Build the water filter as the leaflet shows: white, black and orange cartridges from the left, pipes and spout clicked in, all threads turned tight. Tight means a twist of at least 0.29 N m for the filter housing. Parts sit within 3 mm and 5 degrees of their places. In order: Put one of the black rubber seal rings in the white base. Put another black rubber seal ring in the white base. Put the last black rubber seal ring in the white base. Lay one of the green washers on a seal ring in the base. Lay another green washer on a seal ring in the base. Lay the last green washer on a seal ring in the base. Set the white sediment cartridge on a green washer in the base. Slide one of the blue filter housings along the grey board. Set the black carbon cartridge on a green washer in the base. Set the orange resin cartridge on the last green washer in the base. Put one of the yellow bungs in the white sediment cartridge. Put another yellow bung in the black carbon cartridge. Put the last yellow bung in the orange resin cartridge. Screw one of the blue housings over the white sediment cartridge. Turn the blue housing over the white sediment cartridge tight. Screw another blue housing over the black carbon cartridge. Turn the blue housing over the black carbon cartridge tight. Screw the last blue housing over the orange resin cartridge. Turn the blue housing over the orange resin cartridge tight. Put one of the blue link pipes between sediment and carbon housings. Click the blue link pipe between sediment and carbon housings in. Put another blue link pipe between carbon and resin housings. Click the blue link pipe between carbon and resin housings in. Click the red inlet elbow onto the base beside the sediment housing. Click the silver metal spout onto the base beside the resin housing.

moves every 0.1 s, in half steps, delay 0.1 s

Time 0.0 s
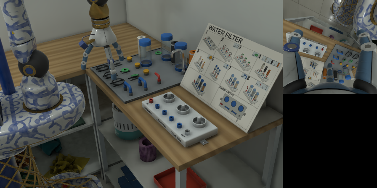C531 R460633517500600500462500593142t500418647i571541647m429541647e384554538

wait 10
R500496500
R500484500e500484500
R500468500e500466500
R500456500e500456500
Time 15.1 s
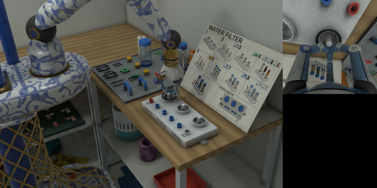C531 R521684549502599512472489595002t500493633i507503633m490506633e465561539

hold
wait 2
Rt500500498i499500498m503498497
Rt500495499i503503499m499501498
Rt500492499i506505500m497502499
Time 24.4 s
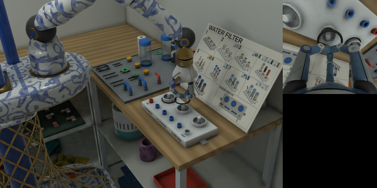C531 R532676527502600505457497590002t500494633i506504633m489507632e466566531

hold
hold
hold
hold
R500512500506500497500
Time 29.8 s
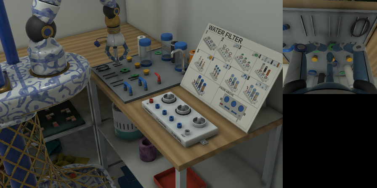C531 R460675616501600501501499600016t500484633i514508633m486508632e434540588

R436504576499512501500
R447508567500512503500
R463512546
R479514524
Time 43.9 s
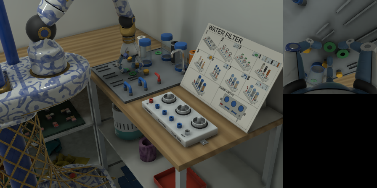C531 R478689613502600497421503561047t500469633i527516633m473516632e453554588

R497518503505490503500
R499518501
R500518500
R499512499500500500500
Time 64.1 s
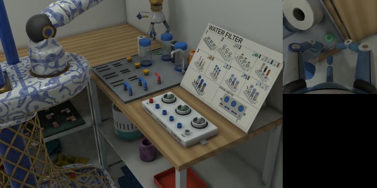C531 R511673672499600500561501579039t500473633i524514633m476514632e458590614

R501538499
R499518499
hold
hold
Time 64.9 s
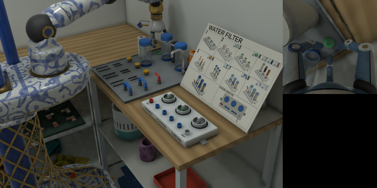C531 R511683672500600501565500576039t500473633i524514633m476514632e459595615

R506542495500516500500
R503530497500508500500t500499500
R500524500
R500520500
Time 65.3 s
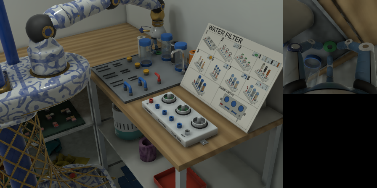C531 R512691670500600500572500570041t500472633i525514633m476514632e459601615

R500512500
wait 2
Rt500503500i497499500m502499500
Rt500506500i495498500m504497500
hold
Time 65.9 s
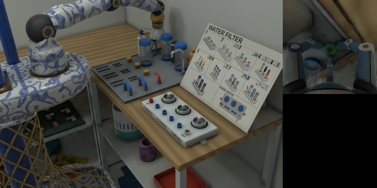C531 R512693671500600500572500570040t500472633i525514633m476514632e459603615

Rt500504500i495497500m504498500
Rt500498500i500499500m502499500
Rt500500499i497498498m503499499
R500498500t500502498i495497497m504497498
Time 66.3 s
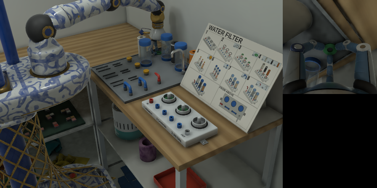C531 R512693671500600500572500570032t500476633i521512633m479512633e459603615

R500490500m504498497
R500480500t500503499m504497498
R500470500m505498498
R500460500
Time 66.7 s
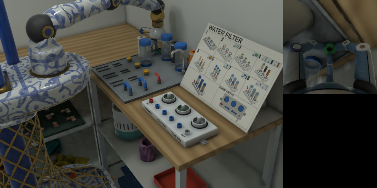C531 R512691671500600500571500570031t500476632i520511632m480511632e459601615

R500434500
R500408500i496497498
R499392499
R500390497
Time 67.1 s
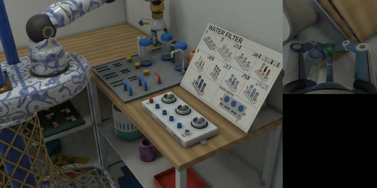C531 R512677671500600501572499570031t500476633i520511632m480511632e458592614

R504394483
R508406461
R512440427
R517476402
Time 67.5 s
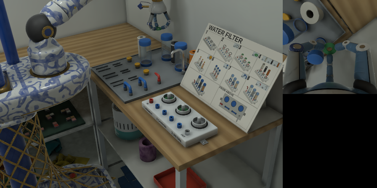C531 R513655667500600501572499570031t500476633i520511632m480511632e457578609

R519494389
R519498389
R519500389
R519500389497500500500
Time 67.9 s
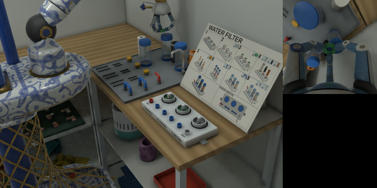C531 R517652644500600501572499570030t500476633i520511632m480511632e457563596

R520500388
R520500388
R519500389
R519500389
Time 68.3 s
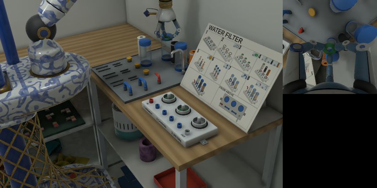C531 R521653620500600500572500570030t500476633i520511632m480511632e457555584

R520498388
R520500388
R519504389
R519510389
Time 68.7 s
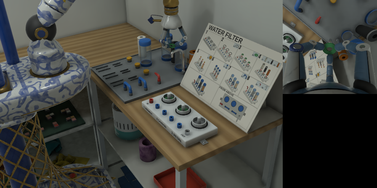C531 R525653596500600500572500570031t500476633i520511632m480511632e458552572

R519516389
R519522389
R519524392
R519526392
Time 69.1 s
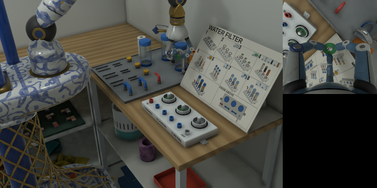C531 R529656572500600500572500570031t500476633i520511632m480511632e460552562

R519526392
R519526392
R519526392
R519526392t500504498i497497499
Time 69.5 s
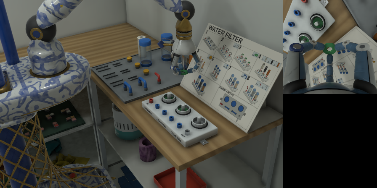C531 R533662549499600500572501570030t500476633i520511632m480511632e464557551

R519526392
R517526390
R517526390
R519526392
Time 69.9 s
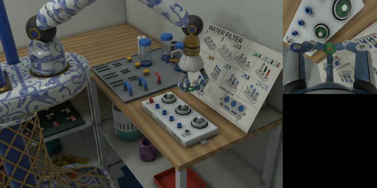C531 R537667525499600500572501570030t500476633i520511633m480512632e468566539

R517528402
R514528417
R510526445
R504522472
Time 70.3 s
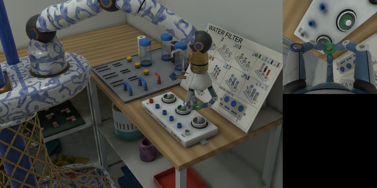C531 R540673504499600500572501570030t500476632i520511633m480512632e471578528

R501514489
hold
R500500500499500499500
hold
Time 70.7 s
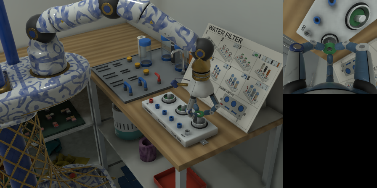C531 R541676500499600499572501570030t500476632i520511633m480512632e472581526

hold
Rt500503498i496497497m504497498
hold
hold
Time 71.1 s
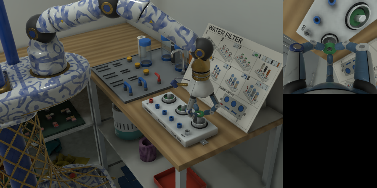C531 R541676500500600499572501570030t500476632i520511633m480512632e472581527

R501510499504500499500
R501520499506500497500
R501522499
R500520500501500499500
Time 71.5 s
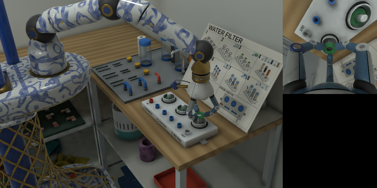C531 R541678500500600501572499570030t500476632i520511633m480511632e472583525

R500520500
R500520500
R500512500
hold
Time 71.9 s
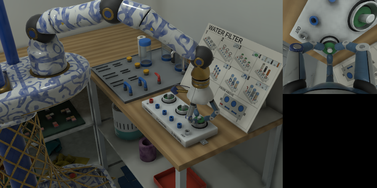C531 R541683500501600502572498570030t500476632i520511633m480511632e472585525

hold
R500498500i497498498m503498498
R500496500t500501499i499499499m501499499
Rt500499500i501500500m499500500
R500496500t500498500i501501500m499501500
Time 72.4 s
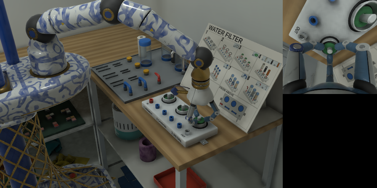C531 R541683500501600502572498570030t500476632i520511633m480511632e472585525

R500486500t500497500i502501500m498501500
R500472500i504502500m497502500
R499466501i503502500
R500466500
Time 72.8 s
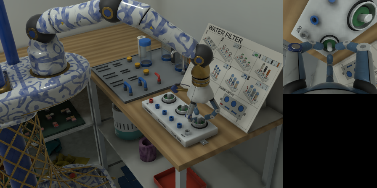C531 R541680500501600502572498570035t500473632i522512633m478512632e472583525

R501470499
R500478500
R500488500
R500494500
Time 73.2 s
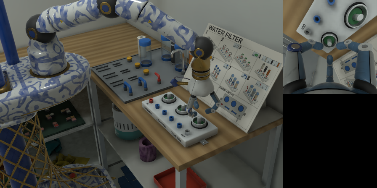C531 R541674500501600502572498570038t500473632i524513633m477513632e471580525

hold
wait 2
Rt500498503i502501502m498501503
Rt500487511i512507510m488507511
Rt500469516i529517516m471517516
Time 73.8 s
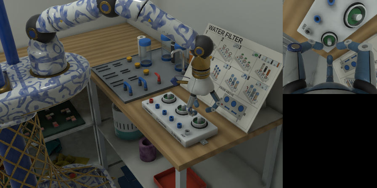C531 R541673500501600502572498570039t500472633i524513633m476513633e471580525

Rt500458512i539523512m461523512
Rt500460504i535521504m465521504
Rt500473498i522513498m477513498
Rt500487498
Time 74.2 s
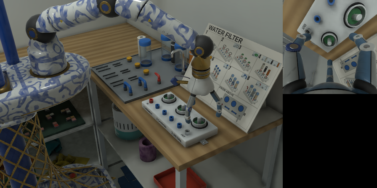C531 R541673500501600502572498570123t500431649i561535649m439535649e471580525

Rt500495499
hold
R495496515t500510500i495497500m505497500
R488490540500498500500t500513500i490494500m510495500
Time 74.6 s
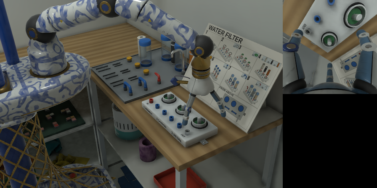C531 R541673500501600502572498570142t500418647i570541647m429541647e471580525

R479482567500496500500t500512500i490494500m510494500
R472476589500496500500t500508499i491495499m509495499
R468472602500494500500t500506500i490495500m509495500
R467470604500494503500t500505500i490494500m510495500
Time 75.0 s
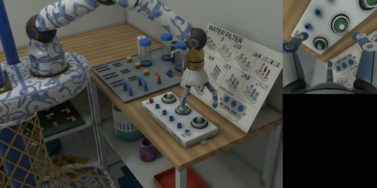C531 R537670513502600502570498571121t500432647i559534647m440534647e468569532

R467472604500494503500t500505500i489494500m510494500
R467472604501494501500t500506500i490494500m510494500
R467472604501494501500t500507500i490494500m510494500
R467472604t500508500i490494500m510494500
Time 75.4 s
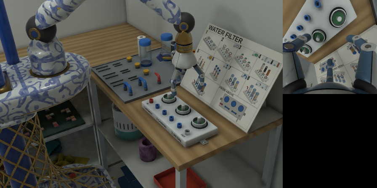C531 R530664536501600501567498574098t500439647i547527647m452528647e462557543

R467472604500496503500t500508500i490494500m510494500
R467472604500494503500t500509500i490495500m510494500
R469474603501494501500t500508500i496497500m504497500
R469476603500494500500t500510500i496498500m505497500
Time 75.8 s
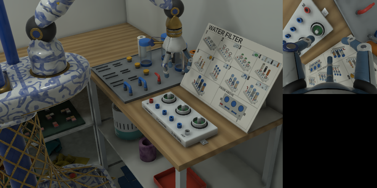C531 R523658558501600501564499576074t500449647i536521647m463521647e457549554

R467478604500494500500t500512500
R466482606500494503500t500508499i487493497m513493497
R467486604500494503500t500501500i499499500m501500500
R467490607501494501500t500503499i498499499m503499499
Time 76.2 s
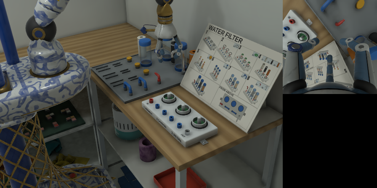C531 R516654581501600501561499579058t500461647i531518646m469518647e452545564

R466494609500494500500t500502500i505503501m495503501
R466496606500496500500
R466498606501496501500
R466498606501494501500
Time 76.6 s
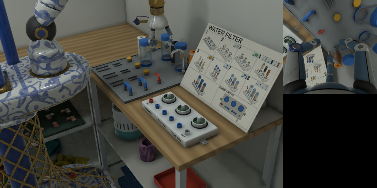C531 R509652604501600500558499581056t500463646i531518646m469518646e449544573

R467500607500494500500
R467500607500494500500
R466498606500494500500
R466498606500494500500
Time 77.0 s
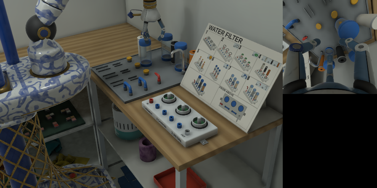C531 R502652627500600500555500584057t500463646i532518646m468519646e448547584

R466500606501494501500
R466502606501494501500
R469508597501494499500
R474518582501496499500
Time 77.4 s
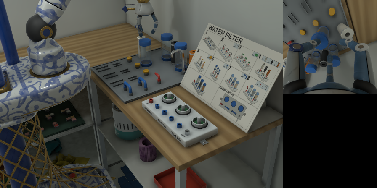C531 R495652650499600500551501586058t500463646i532518646m468519646e447553596

R481526557
R493530528
R498522507
R500510500
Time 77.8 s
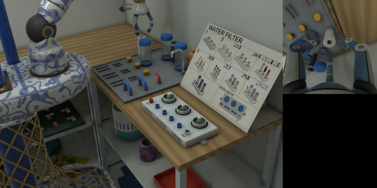C531 R491657663500600500549500587058t500463646i532518646m468519646e447560604

hold
hold
hold
hold
R499520499
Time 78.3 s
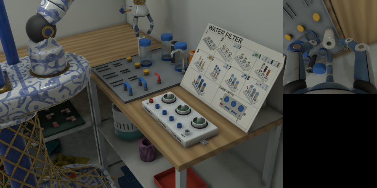C531 R491658663500600500549500587058t500463646i532518646m468519646e448560604

R499542496
R500552497
R499548499
R499538499
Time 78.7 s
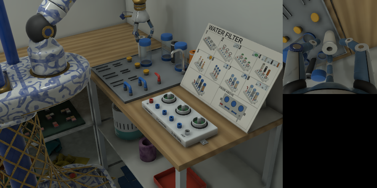C531 R491667662500600500549500587058t500463646i532518646m468519646e449563606

R500528500
hold
R500504500
hold
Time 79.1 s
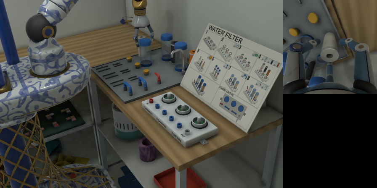C531 R491672662500600500549500587058t500463646i532518646m468519646e450566607

hold
Rt500502500i498499500m502499500
Rt500504500i496498500m504498500
Rt500504500
Rt500504500i496498500m504498500
Rt500504500i496498500m504497500
